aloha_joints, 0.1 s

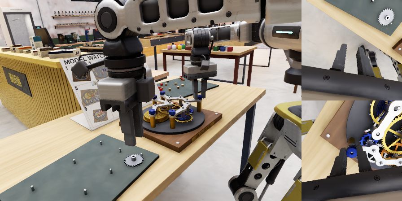R joints 84 40 -86 127 -93 93 166, 328 -112 98, 0 0 -100, 98 19 0, 21. L joints 109 37 -113 70 -72 86 5, 548 266 167, 0 0 -100, -40 -92 0, 22. Torso joints 423. Base. Camera 506 600 363, 1 -93 -36, -100 1 -7
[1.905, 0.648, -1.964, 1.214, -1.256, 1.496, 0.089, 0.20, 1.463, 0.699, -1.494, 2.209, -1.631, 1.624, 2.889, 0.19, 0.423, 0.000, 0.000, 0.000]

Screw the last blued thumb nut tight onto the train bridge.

[1.905, 0.647, -1.964, 1.213, -1.256, 1.496, 0.089, 0.20, 1.461, 0.702, -1.493, 2.207, -1.632, 1.625, 2.901, 0.00, 0.423, 0.000, 0.000, 0.000]
